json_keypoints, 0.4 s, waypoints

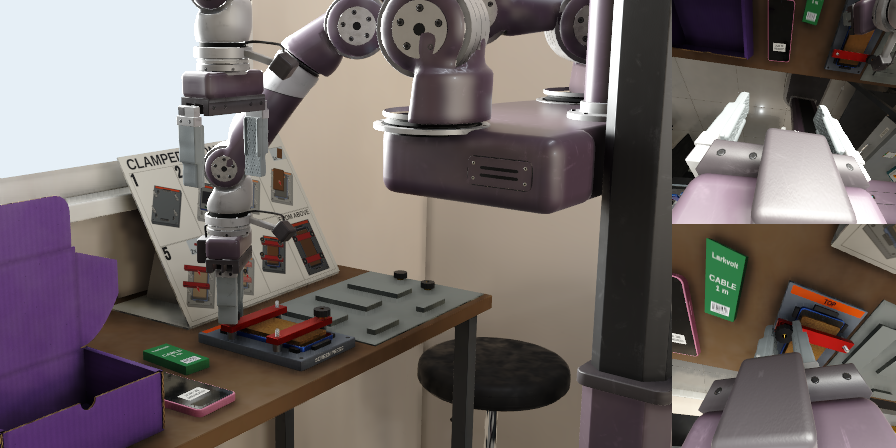R 461 121 54, 0 0 -100, 54 -84 0, 25. L 310 270 303, 0 0 -100, 0 -100 0, 94. Base. Camera -544 1087 497, 62 -75 -22, -77 -64 0
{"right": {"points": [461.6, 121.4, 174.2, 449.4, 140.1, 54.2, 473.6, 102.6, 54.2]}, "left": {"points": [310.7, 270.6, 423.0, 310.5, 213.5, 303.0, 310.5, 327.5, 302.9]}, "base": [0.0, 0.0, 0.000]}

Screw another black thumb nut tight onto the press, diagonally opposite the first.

{"right": {"points": [461.1, 120.6, 173.1, 467.3, 136.9, 53.1, 454.7, 104.3, 53.1]}, "left": {"points": [310.8, 270.2, 423.0, 310.5, 213.2, 303.0, 310.5, 327.2, 303.0]}, "base": [0.1, 0.0, 0.000]}
